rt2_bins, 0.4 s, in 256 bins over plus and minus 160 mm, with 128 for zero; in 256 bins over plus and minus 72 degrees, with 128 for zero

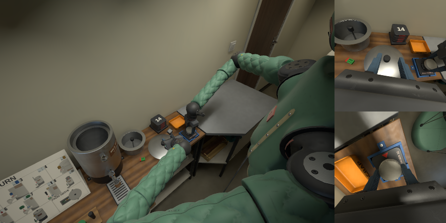R 512 -286 64, 0 -3 -100, -81 58 -1, 58. L 595 -67 160, 65 -51 -57, -62 -78 0, 46. Camera 323 519 970, 32 -67 -67, -90 -43 0

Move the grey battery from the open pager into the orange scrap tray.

0 113 65 160 101 125 110 143 93 62 113 126 127 138 149
